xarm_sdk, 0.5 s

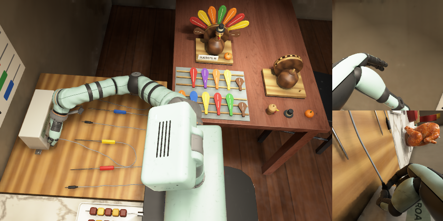R 585 -217 35, 49 1 -87, -3 100 0, 1, tips 18 30 90, 16 48 92, 6 38 53. L 452 195 444, 67 -66 -33, -74 -61 -30, 81, tips 13 10 103, 18 -89 104, 3 -89 105. Base. Camera 143 246 1069, -1 -53 -85, -100 -6 5
right.set_servo_cartesian([584.7, -216.6, 35.3, -179.7, 29.3, -177.8])
right.set_gripper_position(6)
right.move_thumb(17.5, 29.5, 89.9)
right.move_index(15.6, 47.8, 91.7)
right.move_middle(5.6, 37.7, 53.2)
left.set_servo_cartesian([451.8, 195.2, 444.3, -137.7, -63.8, -89.9])
left.set_gripper_position(850)
left.move_thumb(12.7, 10.3, 103.3)
left.move_index(17.8, -89.0, 104.3)
left.move_middle(3.4, -89.5, 105.3)
base.move(0.0, 0.0, 0.0)

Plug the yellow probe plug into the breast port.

right.set_servo_cartesian([595.7, -218.5, 34.6, -179.7, 29.2, -178.1])
right.set_gripper_position(3)
right.move_thumb(17.9, 49.3, 77.2)
right.move_index(20.1, 28.1, 77.1)
right.move_middle(5.6, 37.8, 53.8)
left.set_servo_cartesian([452.7, 194.8, 443.9, -137.9, -63.7, -89.7])
base.move(-0.1, 0.0, 0.0)
